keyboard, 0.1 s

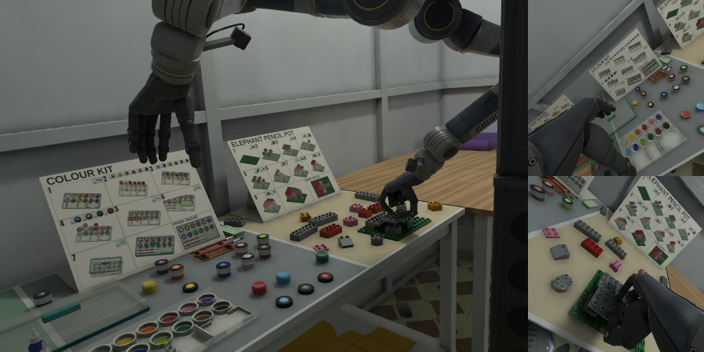R 344 376 1076, 0 100 1, -67 0 74, 19, tips 17 23 107, 17 70 108, 7 44 63, -10 42 56, -22 42 51. L -148 91 629, 0 100 0, 66 0 -75, 96, tips 15 12 123, 21 -106 124, 4 -106 125, -13 -107 122, -28 -104 102. Base. Camera 422, -2 21 98, 100 9 0

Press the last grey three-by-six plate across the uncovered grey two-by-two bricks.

R> f1 x15
